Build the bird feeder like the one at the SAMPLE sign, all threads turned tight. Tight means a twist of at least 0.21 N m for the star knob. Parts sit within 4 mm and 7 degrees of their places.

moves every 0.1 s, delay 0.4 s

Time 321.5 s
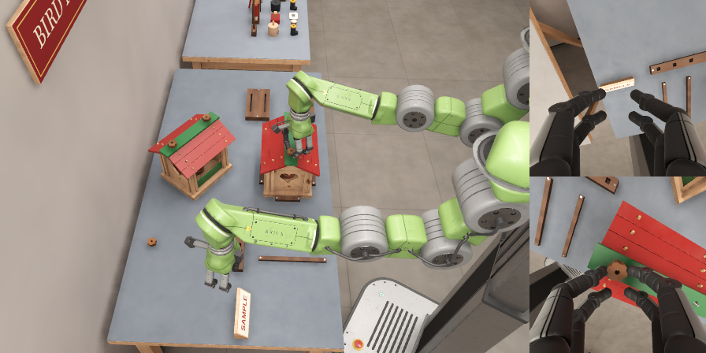C551 R525755486500600500457500590025t519479647i518520647m482517646r482483646e600693466 L473750373500600500531500595034t518525646i518475647m482475647r482525647e551695370

R501499491500555501500t500523490i500466483m500482491r500518491
R499499492500557500500t500522490i500467484m500483491r500517491
R498499493500557500500t500521491i500469485m500484491r500516491
R496499494500557501500t500520492i500470486m500485492r500515492
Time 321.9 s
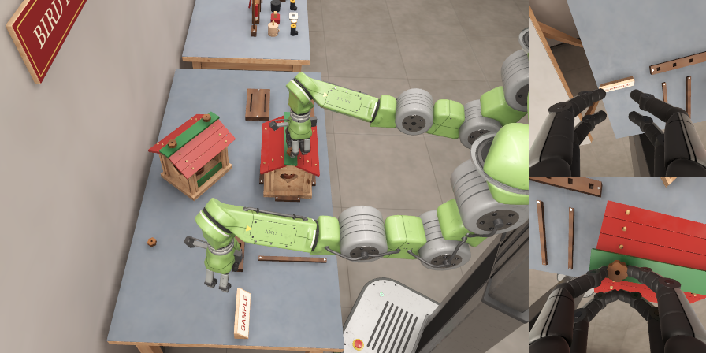C551 R525755484500600500490500600019t519482646i518518646m482505641r482495641e600695465 L473750373500600500531500595034t518525646i518475647m482475647r482525647e551695370

R494499495500557501500t500519492i500471487m500486493r500514493
R494498496500557500500i500472487m500487493r500513493
R494499499500557500500t500518493i500473488m500488494r500512494
R493499501500558501500t500517493i500474488m500489494r500511494
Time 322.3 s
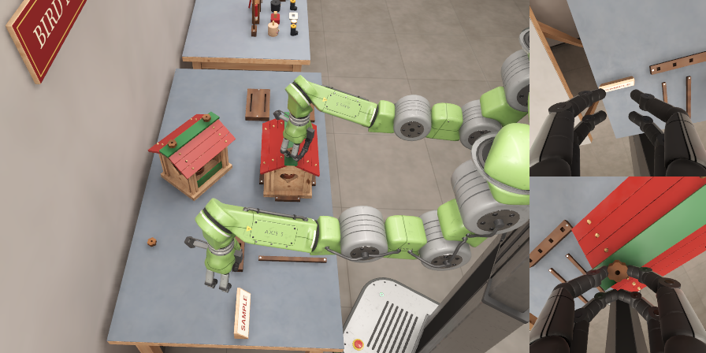C551 R524755480500600500569500573019t519482646i518518646m482505642r482495642e599700464 L473750373500600500531500595034t518525646i518475647m482475647r482525647e551695370

R493499502500558501500i500475489r500510495
R494499504500557500500m500490495
R495499506500557500500t500516493i500476490e492495504
R496499507500557500500m500491495r500509495
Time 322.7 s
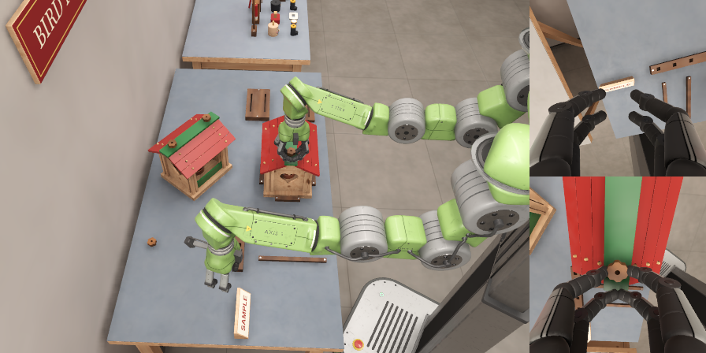C551 R520755479500600500600500495020t519482646i518518646m482505642r482494642e596702464 L473750373500600500531500595034t518525646i518475647m482475647r482525647e551695370

R498499508500557500500
R500499509501557500500
R502499509501557501500
R503499509500558501500
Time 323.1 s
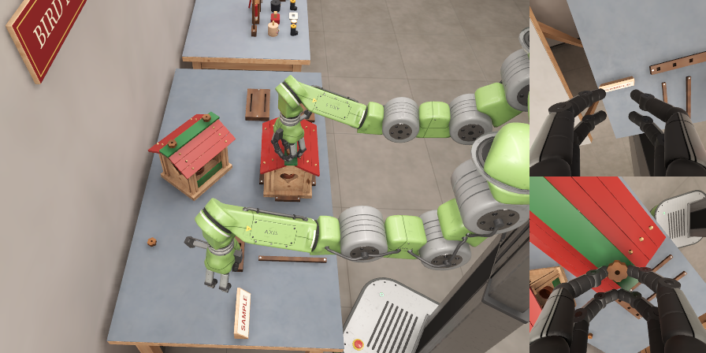C551 R517755481500600500561500421020t519482646i518518646m482505642r482494642e592702465 L473750373500600500531500595034t518525646i518475647m482475647r482525647e551695370

R505499508500557500500t500517493i500475489m500489495r500511495
R507499508500557500500
R508499506500557500500
R509499505500557500500
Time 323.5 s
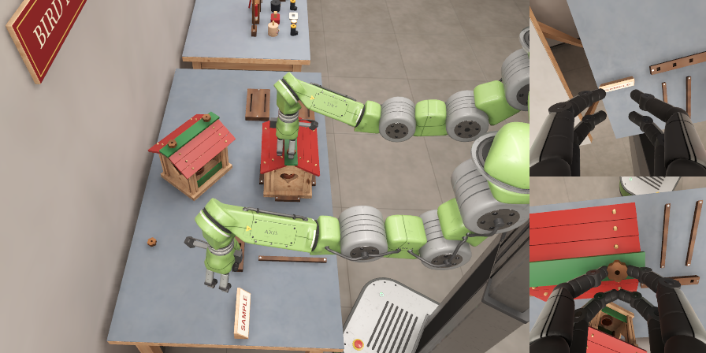C551 R516755485500600500480500402020t518482646i518518646m482505642r482494642e591704466 L473750373500600500531500595034t518525646i518475647m482475647r482525647e551695370

R510499503500557500500
R511499501500557500500
R511499499500557500500i500476490m500490495r500510495
R510499498500557500500
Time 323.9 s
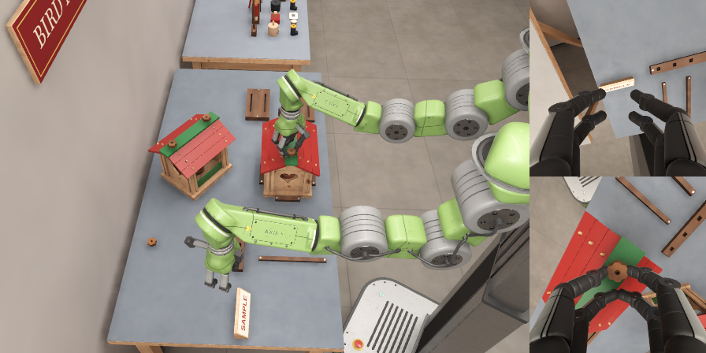C551 R518755488500600500412500452020t518482646i518518646m482505642r482494642e592706468 L473750373500600500531500595034t518525646i518475647m482475647r482525647e551695370

R509499496500557500500
R508499495500554500500
R506499496500535500500
R503499499500513500500
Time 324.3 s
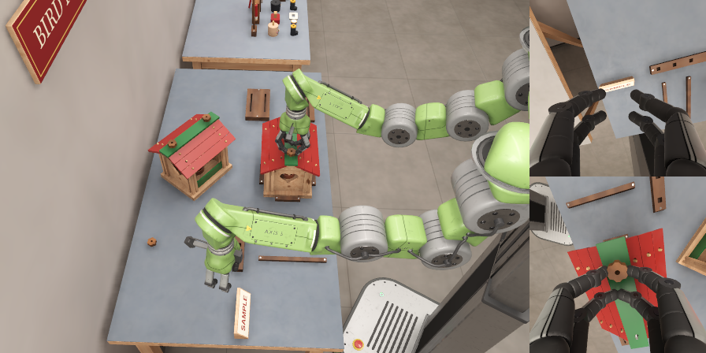C551 R522755488500600500407500536020t518482646i518518646m482505642r482494642e595711468 L473750373500600500531500595034t518525646i518475647m482475647r482525647e551695370

R502499500
R502499500500500500500
Rt500513496i500481493m500493497r500507497
R502499500500499500500t500505499i500492498m500497499r500503499
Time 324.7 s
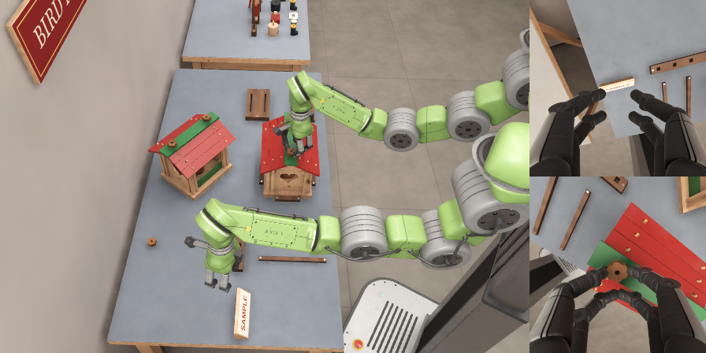C551 R524755486500600500446500584020t518482646i518518646m482505642r482494642e597714467 L473750373500600500531500595034t518525646i518475647m482475647r482525647e551695370

R502499501500498500500t500499500i500501500m500501500r500499500
R501499501500496500500i500501500m500501500r500499500
R501499501500492500500t500498500i500501500m500502500r500498500
R499499503500474500500i500502500m500502500r500498500
R496499505500454500500t500495500i500504500m500506501r500494501
R494499505500444500500t500495499i500504499m500512502r500489502
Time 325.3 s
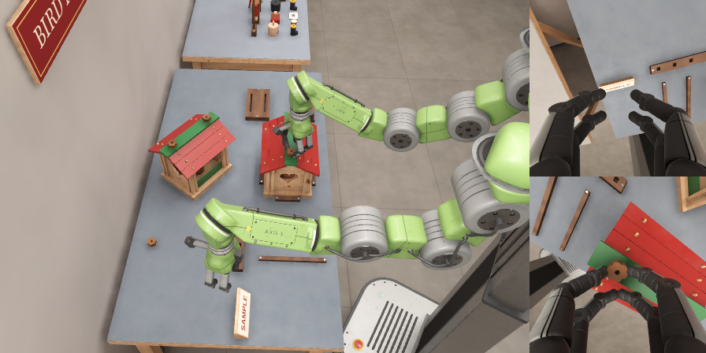C551 R524755486500600500445500584022t519481647i518519647m482506643r482493643e597714467 L473750373500600500531500595034t518525646i518475647m482475647r482525647e551695370

R493499503500442500500t500495499i500503499m500512503r500488503
R493499501499441500500t500499500i500501500m500510503r500490503
R493499499499441500500t500502500m500506502r500494502
R494498498500442501500i500499500m500504501
